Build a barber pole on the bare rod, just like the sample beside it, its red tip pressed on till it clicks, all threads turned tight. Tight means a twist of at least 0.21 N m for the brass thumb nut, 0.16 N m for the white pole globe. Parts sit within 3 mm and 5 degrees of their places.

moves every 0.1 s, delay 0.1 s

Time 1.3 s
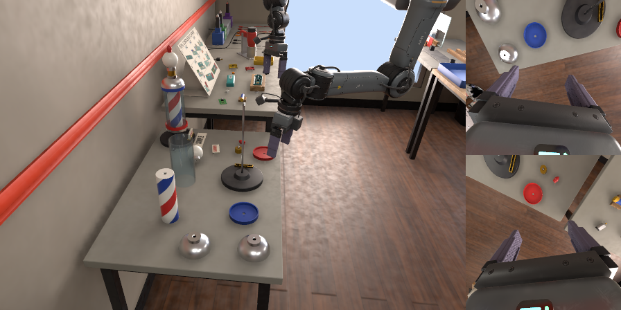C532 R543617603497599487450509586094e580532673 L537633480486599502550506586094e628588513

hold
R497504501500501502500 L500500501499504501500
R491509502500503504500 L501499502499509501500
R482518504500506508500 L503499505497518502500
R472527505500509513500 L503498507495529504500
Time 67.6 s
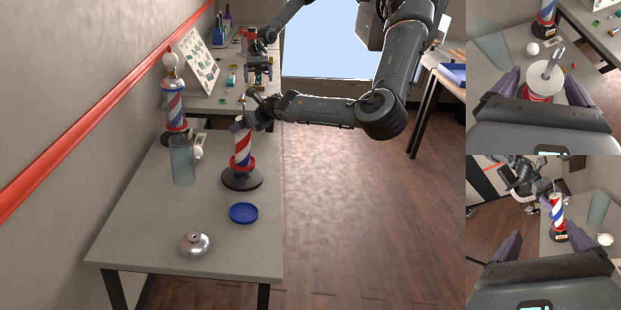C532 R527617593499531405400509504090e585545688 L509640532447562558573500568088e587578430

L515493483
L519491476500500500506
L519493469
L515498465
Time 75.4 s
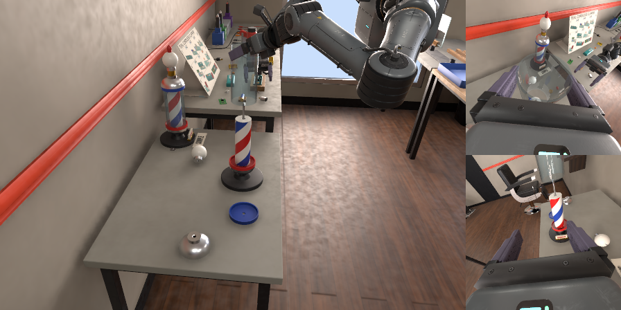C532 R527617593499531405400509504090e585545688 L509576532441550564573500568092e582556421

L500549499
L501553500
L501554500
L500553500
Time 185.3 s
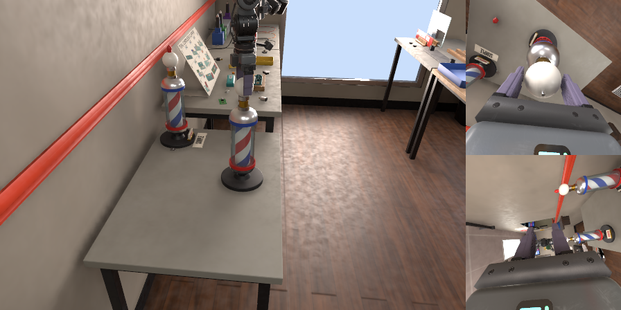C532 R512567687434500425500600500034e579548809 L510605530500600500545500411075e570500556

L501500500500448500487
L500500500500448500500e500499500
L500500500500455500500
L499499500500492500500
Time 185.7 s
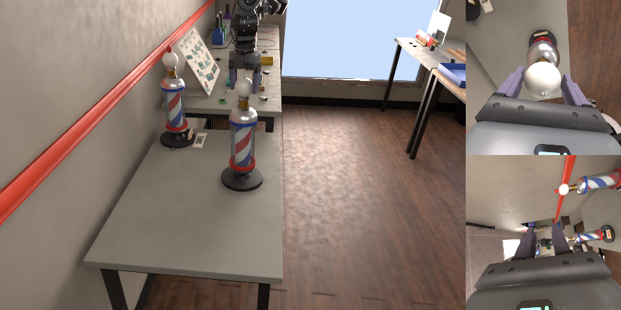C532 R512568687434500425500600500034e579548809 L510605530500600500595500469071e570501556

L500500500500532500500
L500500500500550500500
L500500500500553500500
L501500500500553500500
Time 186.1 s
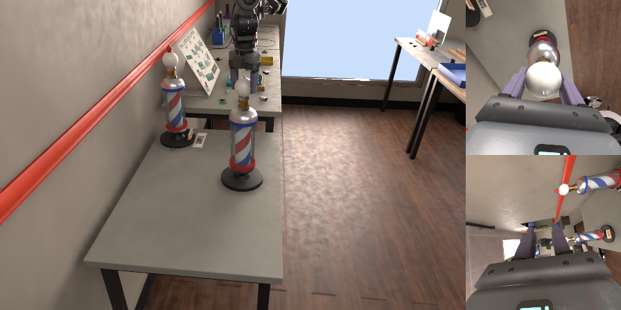C532 R512567687434500425500600500034e579548809 L510605530500600500572500430065e569500556

L500500500500553500500
L500500500500553500500
L500500500500553500500
L501500500500553500500
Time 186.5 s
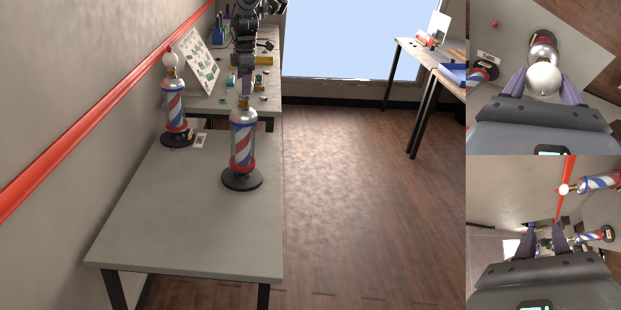C532 R512567687434500425500600500034e579548809 L510605530500600500499500400065e569499556

L501500500500553500500
L501500500500553499500
L500500500500553499500
L500500500500553500500
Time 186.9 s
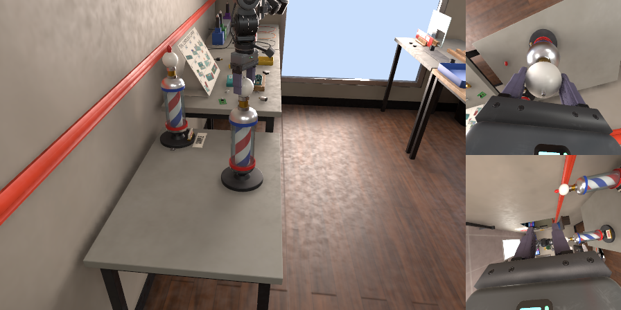C532 R512567687434500425500600500034e579548809 L510605530500600500426500432065e569498556

L501500500500553500500
L501500500500553499500
L501500500500553499500
L500500500500553500500
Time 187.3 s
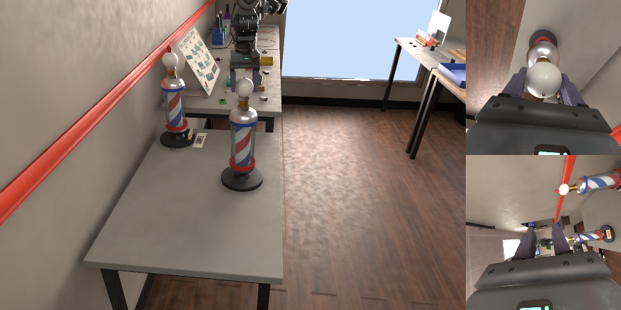C532 R512567687434500425500600500034e579548809 L510605530500600500400500507065e569497555

L501500500500552500500
L500500500500553499500
L500500500500553499500
L500500500500553500500
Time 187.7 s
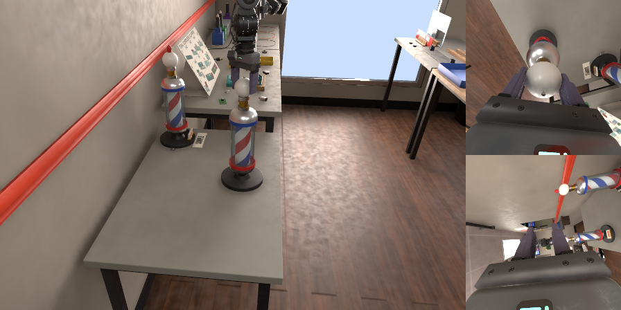C532 R512567687434500425500600500034e579548809 L510605530500600500437500577065e568497556

L501500500500553500500
L500500500500553500500
L500500500500553500500
L500500500500553500500
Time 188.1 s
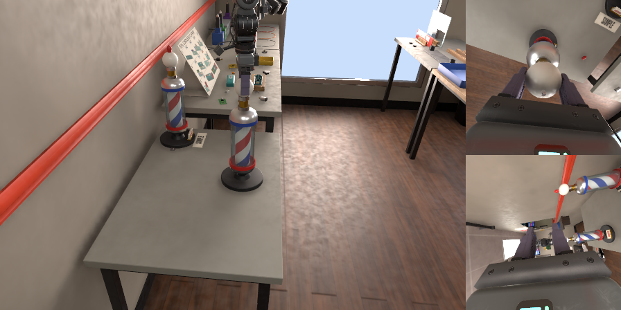C532 R512567687434500425500600500034e579548809 L510605530500600500512500599065e568496556

L500500500500553500510
L501500500500553500500
L501500500500549500500
L500500500500530500500
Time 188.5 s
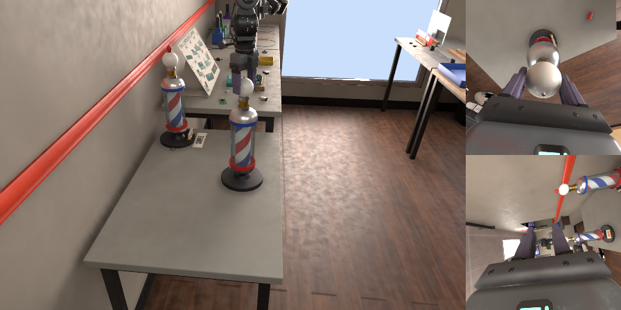C532 R512567687434500425500600500034e579548809 L510605530500600500580500560065e568496556

L500500500500510500500
L500500500500502500500
hold
hold
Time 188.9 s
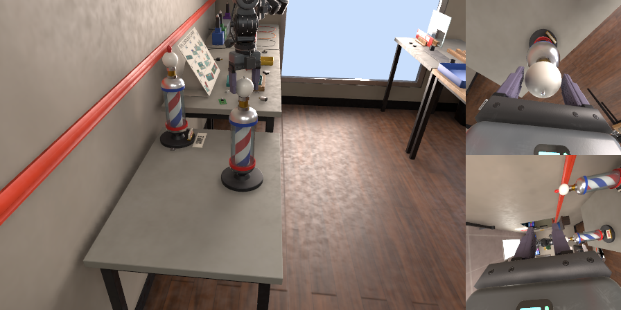C532 R512567687434500425500600500034e579548809 L510605530500600500590500544075e568496556

hold
L500500500500477500500
L500500500500454500500
L500500500500448500500
L500500500500448500500e499498500
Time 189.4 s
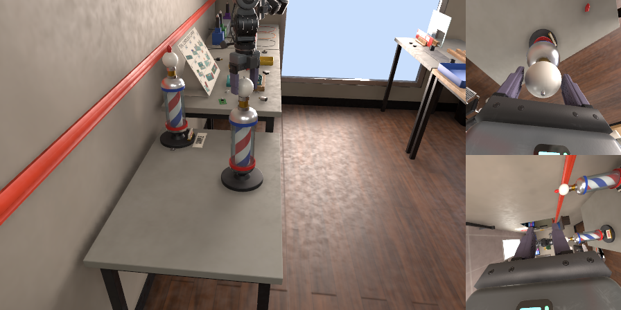C532 R512567687434500425500600500034e579548809 L510605530500600500562500579075e568496556

L500500500500447500500
L499500500500447500500
L500500500500447500500
L500500500500447500500
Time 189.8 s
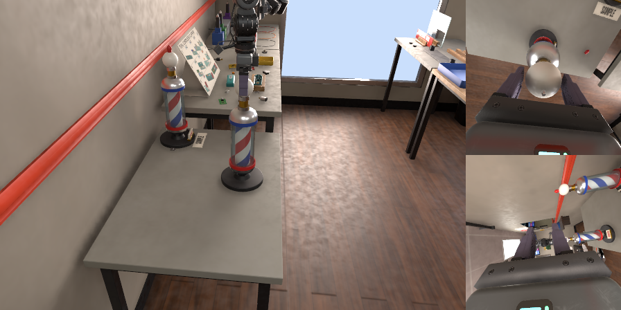C532 R512568687434500425500600500034e579547809 L510605530500600500486500599075e568496556

L501500499500447500500
L500500500500447500500
L500500500500447500500
L500500500500447500500
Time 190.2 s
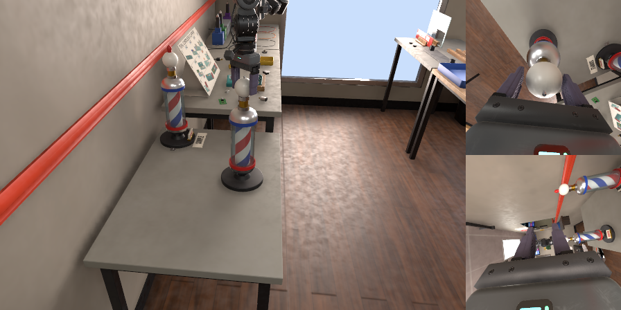C532 R512567687434500425500600500034e579547809 L510605530500600500418500558075e568497556

L500500500500447500500
L500500500500447500500
L500500500500447500500
L500500500500447500500
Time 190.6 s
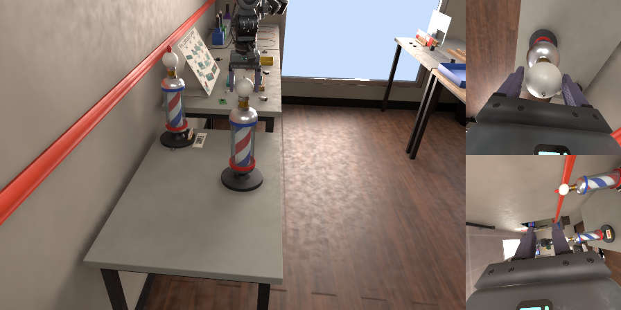C532 R512567687434500425500600500034e579547809 L511605530499600500402500480075e569498556

L500500500500447499500
L500500500500447499500
L500500500500447500500
L500500500500447500500
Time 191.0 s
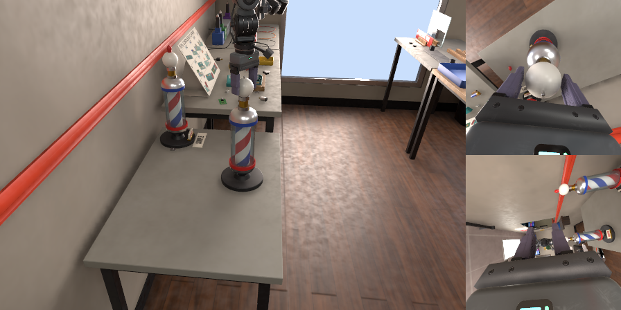C532 R512567687434500425500600500034e579547809 L510605530500600500447500415075e569499556

L500500500500448500500e500499500
L500500501500448500500
L500499500500447500500
L500500500500447500500
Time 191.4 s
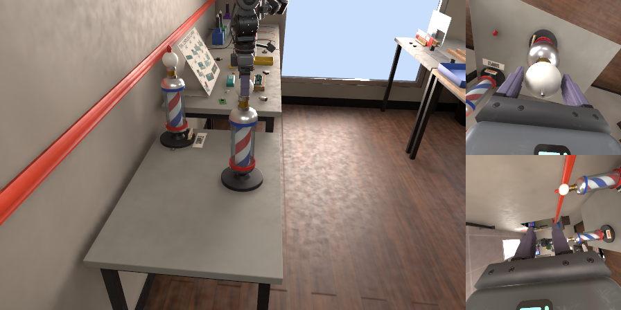C532 R512567687434500425500600500034e579548809 L510605530500600500525500403075e569499556

L500500500500447500500
L500500500500447500487
L500500500500447500500
L500500500500455500500
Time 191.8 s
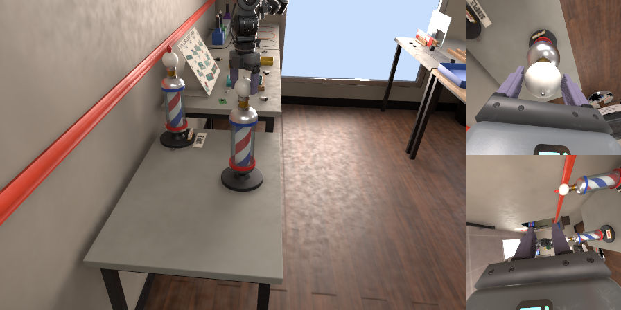C532 R512567687434500425500600500034e579548809 L510605530500600500588500452075e570501556

L500500500500492500500
L500500500500532500500
L501500500500550500500
L501500500500553500500
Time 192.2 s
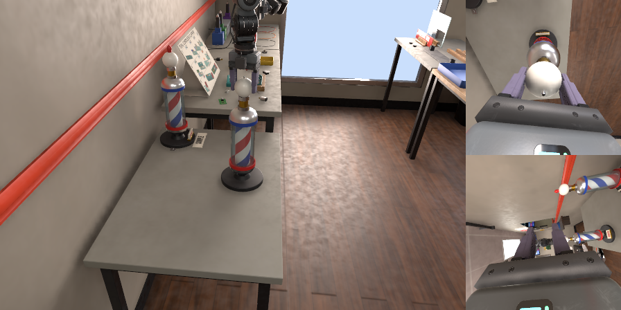C532 R512567687434500425500600500034e579548809 L510605530500600500585500447065e570501556

L501500500500553500500
L501500500500553500500
L501500500500553500500
L501500500500553500500
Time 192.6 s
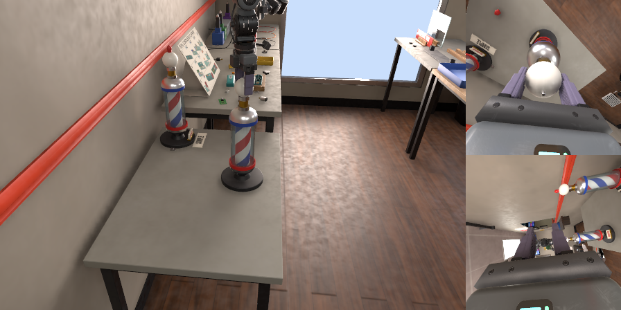C532 R512567687434500425500600500034e579548809 L510605530500600500519500402064e569499556

L501500500500553500500
L501500500500553500500
L501500500500553499500
L501500499500553499500
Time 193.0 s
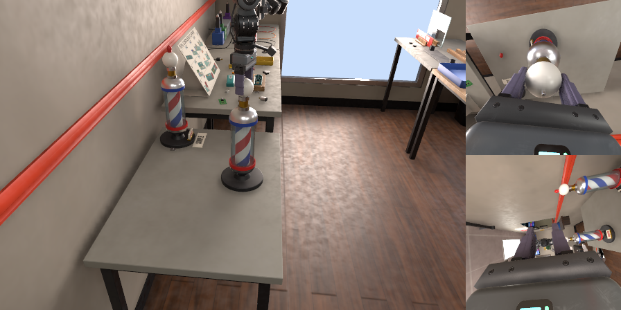C532 R512567687434500425500600500034e579548809 L510605530500600500442500419065e569499556

L501500499500553500500
L501500499500552500500
L501500499500552500500
L501500499500553500500
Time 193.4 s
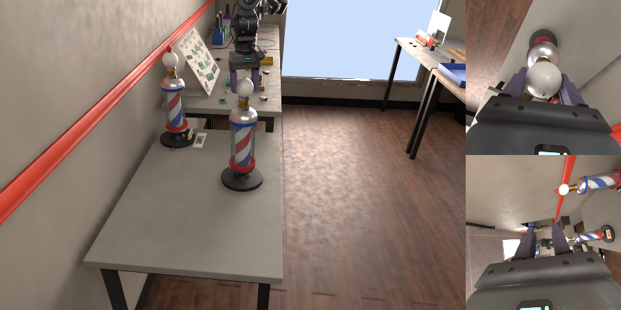C532 R512567687434500425500600500034e579548809 L510605530500600500401500485064e569498556

L500500499500553500500
L500500499500553500500
L500500499500553500500
L500500499500553500500
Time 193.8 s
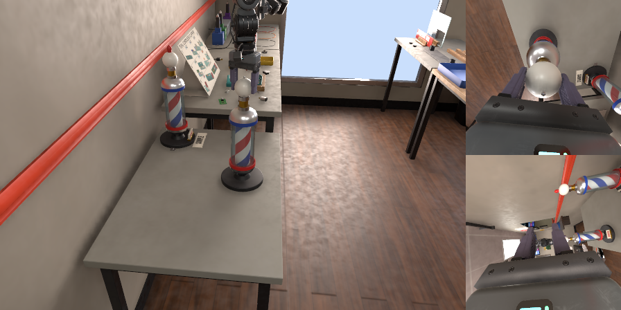C532 R512567687434500425500600500034e579548809 L510605530500600500422500562064e568497556

L500500499500553500500
L500500499500553500500
L500500500500552500500
L500500500500552500500
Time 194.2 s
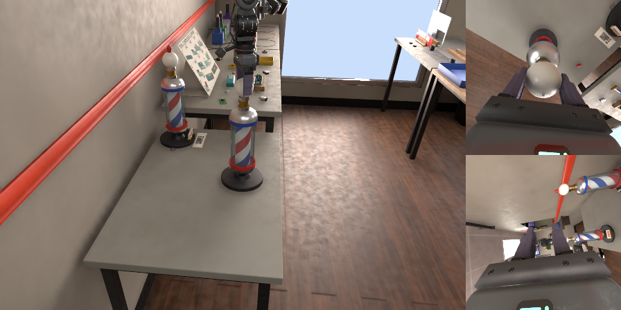C532 R512567687434500425500600500034e579548809 L510605530500600500491500600064e568497556

L500500500500553500500
L500500500500553500510
L500500500500553500500
L500500500500550500500
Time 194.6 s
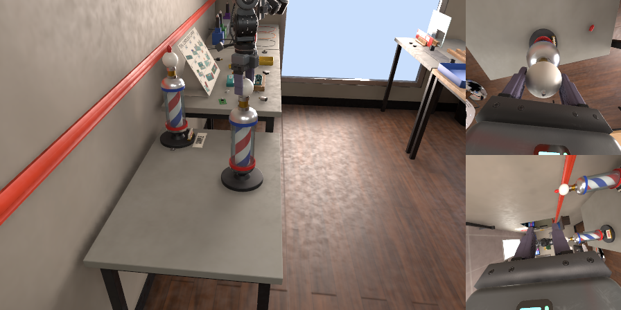C532 R512567687434500425500600500034e579548809 L510605530500600500566500575064e568496556

L500500500500531500500
hold
hold
hold
